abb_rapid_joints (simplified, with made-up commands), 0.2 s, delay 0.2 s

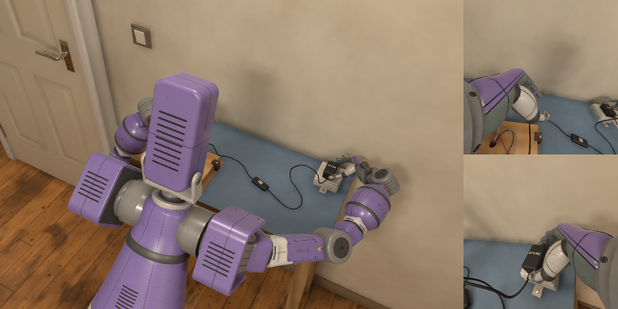R joints 86 43 -21 52 95 -77 1, 643 -312 71, -11 77 -63, 99 9 -6, 61, tips 16 8 124, 24 84 125, 7 84 125, -10 44 56. L joints 67 34 -5 132 53 -91 76, 512 127 194, 21 -74 -64, -96 -27 0, 20, tips 15 -22 124, 15 -71 125, 7 -43 74, -10 -40 66. Torso joints 350. Base. Camera -457 -426 1202, 63 30 -72, 46 -89 3
T_ROB_R: MoveAbsJ [85.6,43.2,-20.9,52.2,95.0,-76.7,1.0], v10, fine, tool0;
T_ROB_R: g_MoveTo 61.0;
T_ROB_R: Set_thumb [16.3,8.1,124.3];
T_ROB_R: Set_index [24.0,84.2,125.5];
T_ROB_R: Set_middle [7.1,84.0,125.4];
T_ROB_R: Set_ring [-10.2,43.5,55.8];
T_ROB_L: MoveAbsJ [67.3,34.5,-5.5,132.1,53.0,-91.2,76.4], v10, fine, tool0;
T_ROB_L: g_MoveTo 20.1;
T_ROB_L: Set_thumb [14.8,-22.3,124.1];
T_ROB_L: Set_index [15.1,-71.4,125.0];
T_ROB_L: Set_middle [6.7,-43.3,74.1];
T_ROB_L: Set_ring [-10.0,-40.5,65.7];
Set_torso [350.2];
Set_base [0.0,0.0,0.0];

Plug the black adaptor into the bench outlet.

T_ROB_R: MoveAbsJ [88.2,44.6,-20.7,52.6,95.0,-79.4,2.9], v150, fine, tool0;
T_ROB_R: g_MoveTo 87.0;
T_ROB_R: Set_thumb [15.8,-4.7,124.3];
T_ROB_R: Set_index [24.1,100.3,125.5];
T_ROB_R: Set_middle [6.2,101.0,125.4];
T_ROB_R: Set_ring [-10.2,42.5,60.8];
T_ROB_L: MoveAbsJ [67.2,34.5,-5.4,132.1,53.0,-91.2,76.4], v10, fine, tool0;
T_ROB_L: g_MoveTo 19.8;
T_ROB_L: Set_thumb [15.1,-23.1,124.1];
T_ROB_L: Set_index [14.3,-71.8,125.0];
T_ROB_L: Set_middle [6.6,-43.4,74.3];
T_ROB_L: Set_ring [-10.0,-40.3,65.4];
Set_base [0.0,0.1,0.0];
